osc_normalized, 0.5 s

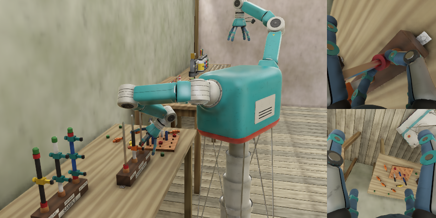R 316 -479 615, 0 0 -100, 0 100 0, 126, tips 0 -73 123, 72 0 123, 0 72 123, -72 0 123. L 415 282 111, 48 47 -74, 46 -85 -24, 19, tips 0 16 123, 81 0 119, 0 -17 123, -82 0 119. Base. Camera -717 1253 728, 68 -68 -28, -71 -70 -2

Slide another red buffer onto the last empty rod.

[0.000, 0.000, 0.000, 0.000, 0.000, 0.000, -1.00, 0.000, 0.000, 0.000, 0.000, 0.000, 0.000, 0.000, 0.000, 0.000, 0.000, 0.000, 0.000, 0.000, 0.001, -0.112, 0.000, 0.000, 0.000, 0.93, 0.000, 0.000, 0.000, 0.000, 0.000, 0.000, 0.000, 0.000, 0.000, 0.000, 0.000, 0.000, 0.000, 0.000, 0.000]
